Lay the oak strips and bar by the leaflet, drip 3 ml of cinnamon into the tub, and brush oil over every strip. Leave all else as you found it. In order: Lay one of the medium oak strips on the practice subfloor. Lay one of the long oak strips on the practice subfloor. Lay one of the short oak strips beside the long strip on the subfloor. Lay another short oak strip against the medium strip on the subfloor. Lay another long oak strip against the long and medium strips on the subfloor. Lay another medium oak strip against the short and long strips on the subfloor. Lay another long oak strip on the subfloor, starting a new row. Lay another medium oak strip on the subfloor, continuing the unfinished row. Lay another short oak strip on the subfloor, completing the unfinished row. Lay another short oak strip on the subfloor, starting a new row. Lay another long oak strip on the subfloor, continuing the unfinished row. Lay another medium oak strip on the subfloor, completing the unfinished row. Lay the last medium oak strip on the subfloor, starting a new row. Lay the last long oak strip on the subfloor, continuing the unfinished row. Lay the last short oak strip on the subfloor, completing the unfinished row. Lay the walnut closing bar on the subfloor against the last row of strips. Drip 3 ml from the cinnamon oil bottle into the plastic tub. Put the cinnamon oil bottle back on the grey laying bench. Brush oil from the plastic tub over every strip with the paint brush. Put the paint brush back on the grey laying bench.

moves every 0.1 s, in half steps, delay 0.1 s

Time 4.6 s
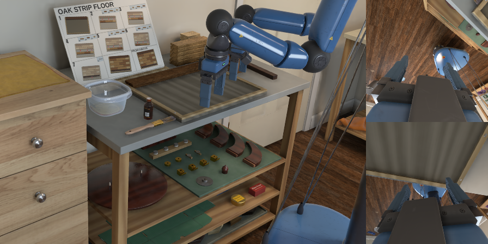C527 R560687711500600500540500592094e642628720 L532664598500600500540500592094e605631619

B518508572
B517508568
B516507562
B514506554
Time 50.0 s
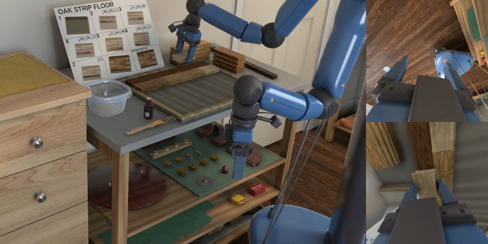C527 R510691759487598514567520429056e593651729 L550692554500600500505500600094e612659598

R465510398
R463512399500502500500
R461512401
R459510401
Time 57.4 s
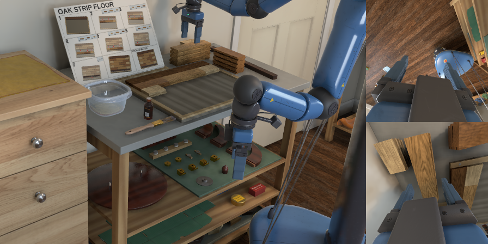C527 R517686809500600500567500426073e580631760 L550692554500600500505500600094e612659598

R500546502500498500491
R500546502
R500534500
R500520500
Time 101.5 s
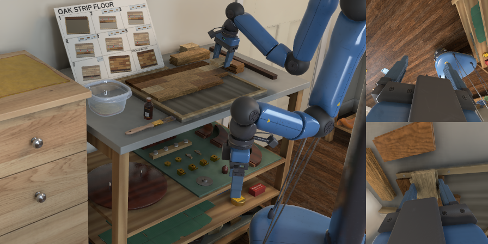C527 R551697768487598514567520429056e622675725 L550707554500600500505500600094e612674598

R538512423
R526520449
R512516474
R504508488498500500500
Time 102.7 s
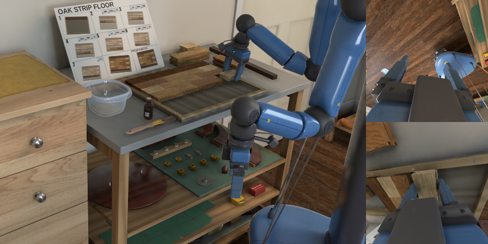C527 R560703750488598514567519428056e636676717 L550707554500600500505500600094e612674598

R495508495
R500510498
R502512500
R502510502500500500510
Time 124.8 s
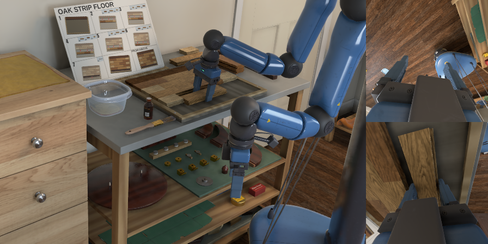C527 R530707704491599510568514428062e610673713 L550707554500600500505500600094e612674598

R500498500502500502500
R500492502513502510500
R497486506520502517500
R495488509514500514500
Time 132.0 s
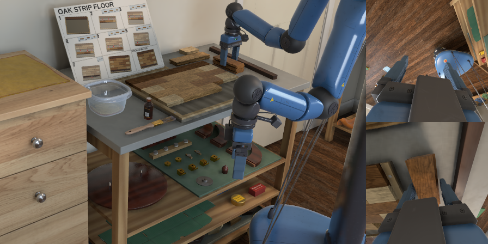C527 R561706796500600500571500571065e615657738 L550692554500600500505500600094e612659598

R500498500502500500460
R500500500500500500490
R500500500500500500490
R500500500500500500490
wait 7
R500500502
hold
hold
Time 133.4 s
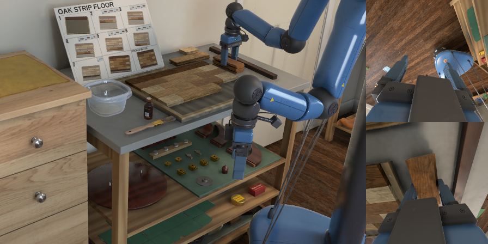C527 R561706796500600500571500571056e615657738 L550692554500600500505500600094e612659598

hold
R502482488500508500500
R502464474500520500500
R502470446500540500500
R502484419500560500500
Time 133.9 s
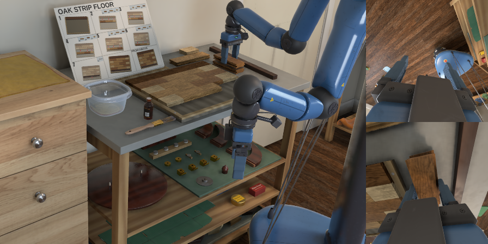C527 R561702794500600500576500565056e616657737 L550692554500600500505500600094e612659598

R505492402500572500500
R504494391498580500500
R505494389498582502500
R505494389500584502500
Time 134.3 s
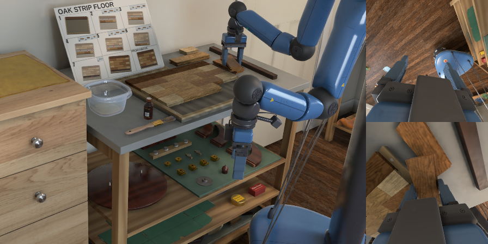C527 R562699773500600501598500518056e624660726 L550692554500600500505500600094e612659598

R505496389498584500500
R505498389498582500500
R505498400498574502500
R505500416498562502500
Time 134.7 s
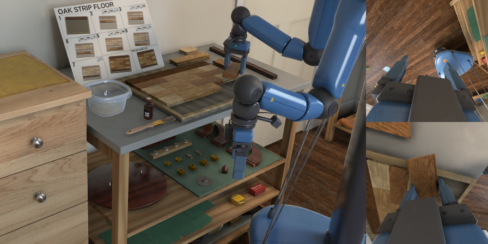C527 R563698749500600501590500456056e634661718 L550692554500600500505500600094e612659598

R503508444498544500500
R501516468500528500500
R500514486
R499508494
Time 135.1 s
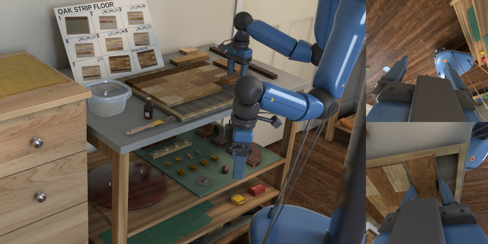C527 R564700735500600501568500427056e639661717 L550692554500600500505500600094e612659598

hold
R500500498
hold
hold
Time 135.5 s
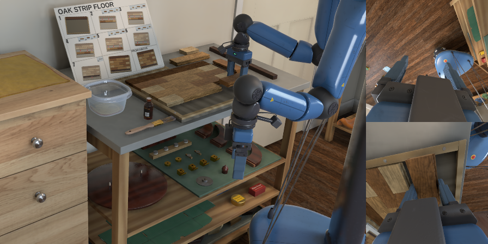C527 R564701734500600501568500426056e640661717 L550692554500600500505500600094e612659598

hold
R496510499
R494520497
R493514495
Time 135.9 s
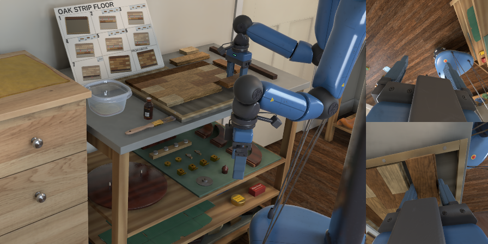C527 R563703734500600501568500426056e640661717 L550692554500600500505500600094e612659598

R493506493
R495506495
R498512498
R500512500498500500500
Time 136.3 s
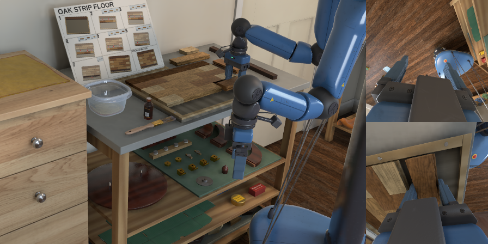C527 R562705733500600501567501426056e639661717 L550692554500600500505500600094e612659598

R500510500498500500510
R500506500500500500505
hold
hold
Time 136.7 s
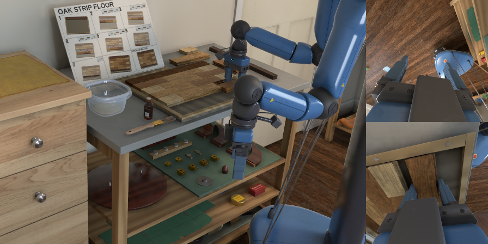C527 R562707733500600500567500426057e640661717 L550692554500600500505500600094e612659598

R500498500502500502500
R499494504512500512500
R499488508523500520500
R494488511527500522500
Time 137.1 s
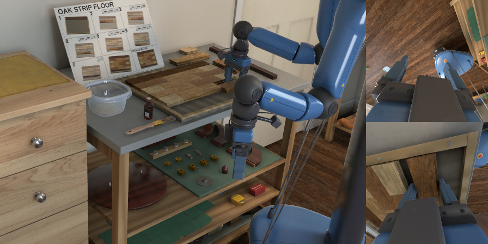C527 R562706734494600507567509426061e642661716 L550692554500600500505500600094e612659598

R490490515525500522500
R485494516514500514500
R483498518
R483500518
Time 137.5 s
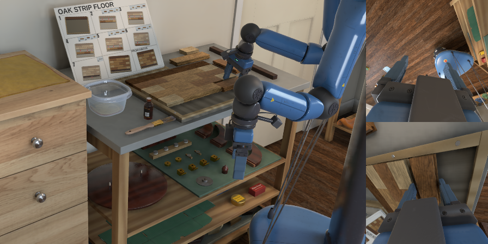C527 R560704737482596521565528429061e649660716 L550692554500600500505500600094e612659598

R488500514
R495500507
hold
hold
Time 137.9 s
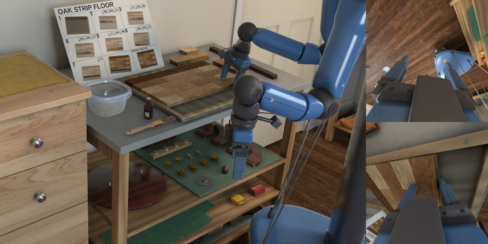C527 R558705739482596520565527429062e647660716 L550692554500600500505500600094e612659598

hold
R502500498
R507498493
R509492491
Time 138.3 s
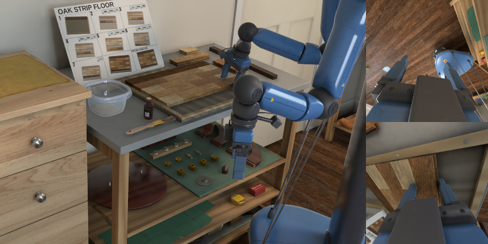C527 R558705738482596520565527429061e647660716 L550692554500600500505500600094e612659598

R507482495502500500508
R504466503500496500500
R500456512500488498500
R499468534501472494500
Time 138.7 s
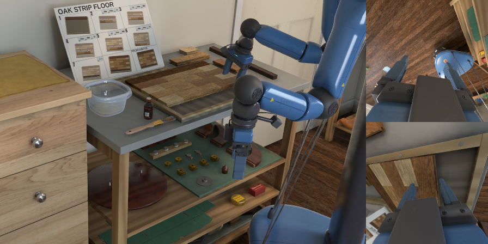C527 R559699738481596520567528431068e648660716 L550692554500600500505500600094e612659598

R501486559500456490500
R503496575498442488500
R501500585500432488500
R503502589500428486500
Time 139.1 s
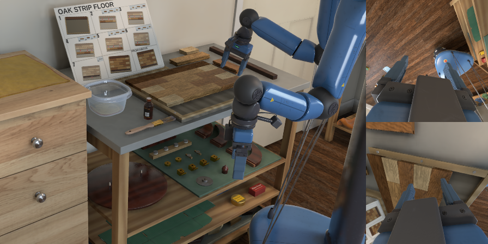C527 R559696752482598513589521460069e642661715 L550692554500600500505500600094e612659598

R503502589500428484500
R503500589500428486500
R505500590500428486500
R505502590502428486500
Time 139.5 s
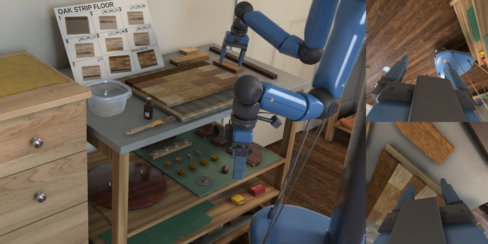C527 R560696772488599504598511513069e629661721 L550692554500600500505500600094e612659598

R503502587502432486500
R502500577502440488500
R502500563502448490500
R504502543501462492500
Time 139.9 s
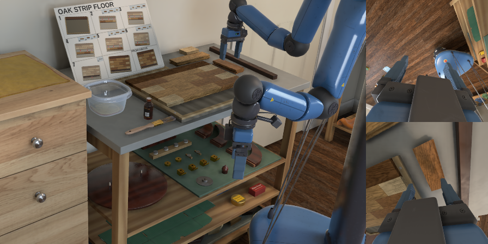C527 R561697790496600500581503558069e618658734 L550692554500600500505500600094e612659598

R502504527501476494500
R502504512
R501502506
R499500504500500500500
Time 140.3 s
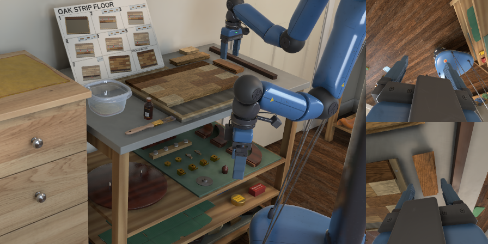C527 R561698795500600500571500570069e614657739 L550692554500600500505500600094e612659598

hold
R500500500
hold
hold
R500524498
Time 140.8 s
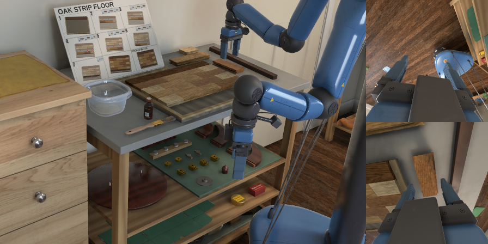C527 R561698796500600500571500570069e614656739 L550692554500600500505500600094e612659598

R500546498500500500496
R500546498
R498536500
R498520500
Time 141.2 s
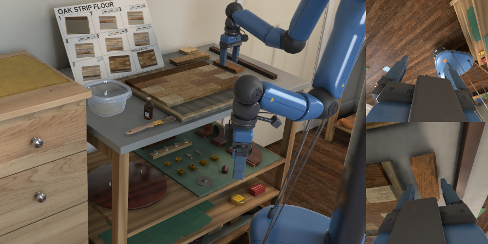C527 R561707796500600500571500570069e615657738 L550692554500600500505500600094e612659598

hold
hold
R502498500500502500460
R502500500500502500460
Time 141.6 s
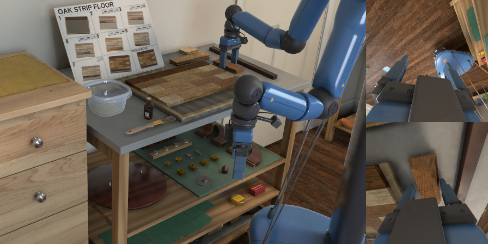C527 R561708796500600500571500570058e615657738 L550692554500600500505500600094e612659598

R500500500500500500460
R500500500500500500490
R500500500500500500490
R500500500500500500490
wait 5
R499470496500502500500
R495444483500506500500
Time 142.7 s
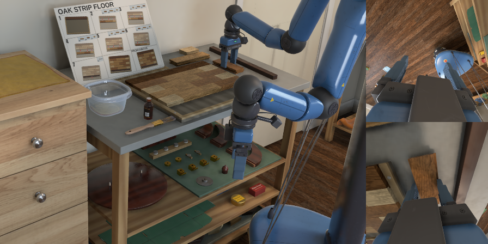C527 R561707795500600500572500570050e615657738 L550692554500600500505500600094e612659598

R481452451500520500500
R470476419500532500500
R464488402500538500500
R463492399500540500500
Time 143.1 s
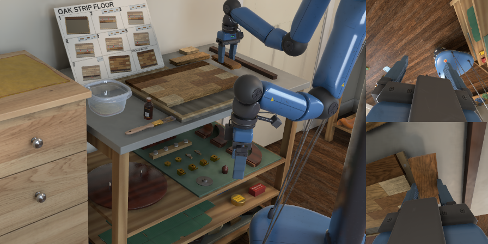C527 R556699782500600501583499556050e616658734 L550692554500600500505500600094e612659598

R463496399498540500500
R462496401498540502500
R464496402500540502500
R463494399500540502500
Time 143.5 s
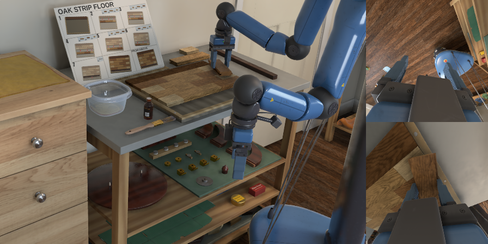C527 R548698760500600501596500528050e617659727 L550692554500600500505500600094e612659598

R463496399498540500500
R463496399498540500500
R463496399498540502500
R461498399498540502500
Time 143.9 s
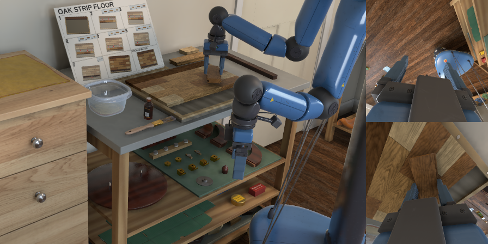C527 R540697738500600501600500497050e616659722 L550692554500600500505500600094e612659598

R461498401500540500500
R462496401500540500500
R461496399498540502500
R461498399498540502500
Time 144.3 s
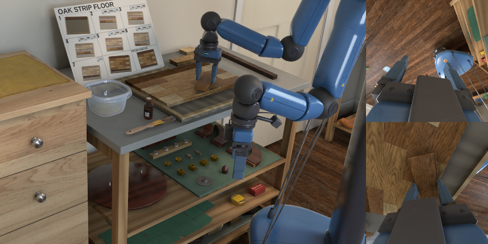C527 R532697715501600501594500467050e610658718 L550692554500600500505500600094e612659598

R463498399500540502500
R462496401500540502500
R462496403498540500500
R466498408498536500500
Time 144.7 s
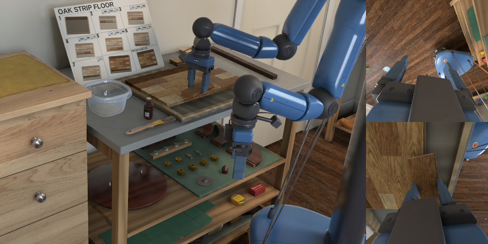C527 R524696693500600501580500440050e601655711 L550692554500600500505500600094e612659598

R474508433500526502500
R484516461500516502500
R493512483498508502500
R499504494
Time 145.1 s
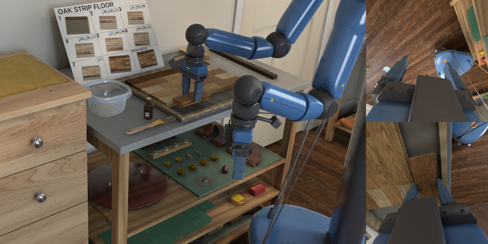C527 R519699680500600501568500426050e594651705 L550692554500600500505500600094e612659598

R500502500500500500500
R500500500
hold
hold
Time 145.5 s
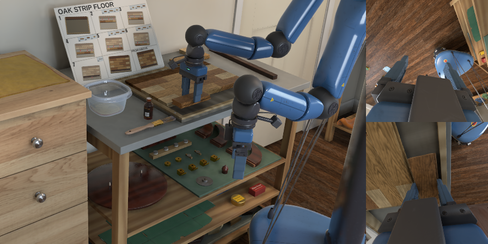C527 R519699680500600500567500426050e594651705 L550692554500600500505500600094e612659598

hold
R498510500
R498520500
R498522498
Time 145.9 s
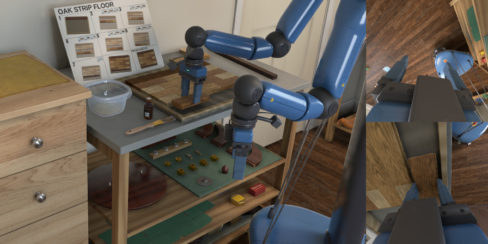C527 R518701680500600500567500426050e594651705 L550692554500600500505500600094e612659598

R496520497
R495514495
R493506495500500500510
R497500495500500500507
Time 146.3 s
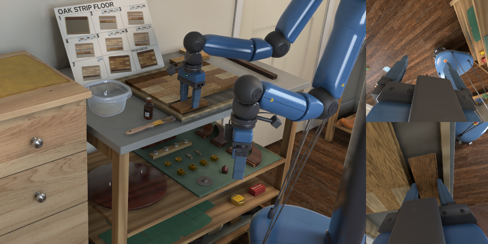C527 R517705679500600500567500426050e593650704 L550692554500600500505500600094e612659598

R498498498
hold
hold
hold
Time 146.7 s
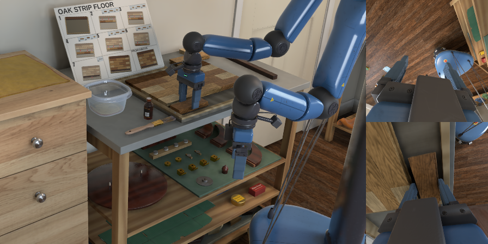C527 R517705678500600500567500426057e593650704 L550692554500600500505500600094e612659598

R500500502502500502500
R501496506512500512500
R498492510521500519500
R492492515518500515500
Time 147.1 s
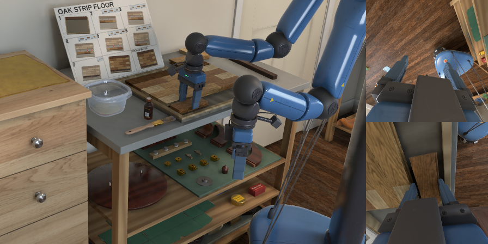C527 R517704679494600507567509426057e594651704 L550692554500600500505500600094e612659598

R487496518509500507500
R485498518503500505500
R486500514
hold
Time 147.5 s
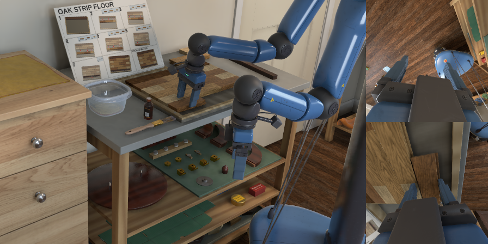C527 R514703683488598513566518427057e596652703 L550692554500600500505500600094e612659598

hold
hold
hold
R502498498
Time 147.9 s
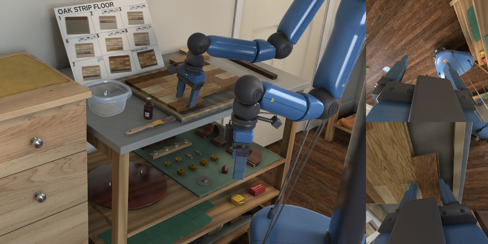C527 R514704683488599513567517427058e595651704 L550692554500600500505500600094e612659598

R507498493
R507492491
R507482495500500500512
R505464507
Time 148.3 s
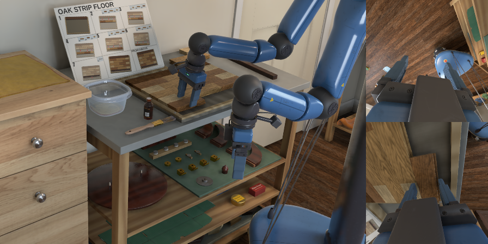C527 R515702682488598513566518427057e596652703 L550692554500600500505500600094e612659598

R502452527
R501466563498500498500
R502490593497500495500
R504502606
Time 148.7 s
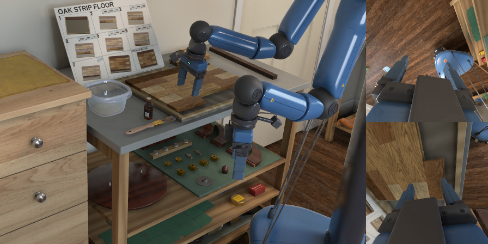C527 R516695691489599512567516427069e597652706 L550692554500600500505500600094e612659598

R502502608498500498500
R502500608496500497500
R502500606497500495500
R502500606
